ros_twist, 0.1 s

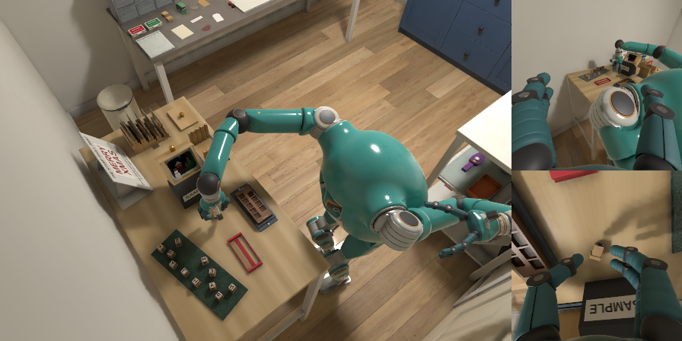R 564 -100 61, 0 -10 -99, 99 13 -1, 38, tips 0 -28 146, 12 27 147, -12 28 147. L 0 302 311, 94 -32 -9, -32 -95 -2, 126, tips 0 75 145, 12 -74 147, -12 -74 147. Base. Camera 586 529 1245, -16 -53 -84, -94 33 -3

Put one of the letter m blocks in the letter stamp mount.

right_twist: {linear: {x: 0.000, y: 0.000, z: 0.000}, angular: {x: 0.00, y: 0.00, z: 0.00}}
right_gripper: {position: 0.038}
right_thumb: {thumb_x: 0.000, thumb_y: 0.000, thumb_z: 0.000}
right_index: {index_x: 0.000, index_y: 0.000, index_z: 0.000}
right_middle: {middle_x: 0.000, middle_y: 0.000, middle_z: 0.000}
left_twist: {linear: {x: 0.000, y: 0.000, z: 0.000}, angular: {x: 0.00, y: 0.00, z: 0.00}}
left_gripper: {position: 0.126}
left_thumb: {thumb_x: 0.000, thumb_y: 0.000, thumb_z: 0.000}
left_index: {index_x: 0.000, index_y: 0.000, index_z: 0.000}
left_middle: {middle_x: 0.000, middle_y: 0.000, middle_z: 0.000}
cmd_vel: {linear: {x: 0.000, y: 0.000}, angular: {z: 0.00}}
